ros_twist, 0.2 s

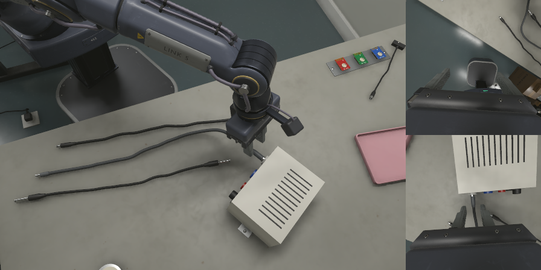R 709 -32 886, 26 2 -96, 5 -100 0, 32. L 458 176 1082, 0 0 -100, 0 -100 0, 110. Camera 784 -306 1491, -25 32 -91, 72 70 4

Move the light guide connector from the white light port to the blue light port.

right_twist: {linear: {x: 0.030, y: -0.001, z: -0.101}, angular: {x: 0.00, y: 0.01, z: 0.04}}
right_gripper: {position: 0.032}
left_twist: {linear: {x: 0.000, y: 0.000, z: 0.000}, angular: {x: 0.00, y: 0.00, z: 0.00}}
left_gripper: {position: 0.110}
